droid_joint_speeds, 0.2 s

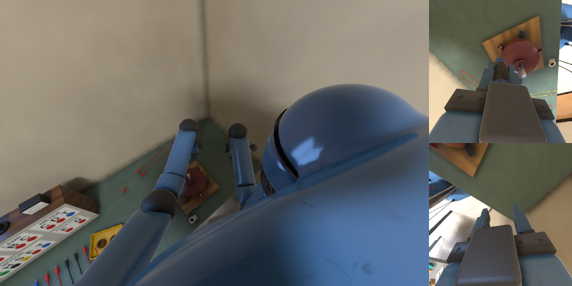R joints 31 -4 117 0 -112 -80, 352 -380 200, 0 0 -100, 75 -66 0, 52. L joints -48 44 47 0 -92 -74, 483 -228 218, 0 0 -100, -85 53 0, 30. Torso joints 817. Base. Camera 86 -45 951, 44 -35 -83, -62 -78 0

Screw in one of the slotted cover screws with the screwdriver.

[0.00, 0.00, -0.01, 0.00, 0.00, 0.00, 0.44, 0.00, 0.02, -0.05, 0.00, 0.02, 2.25, 0.78, 0.000, 0.000, 0.000, 0.00]
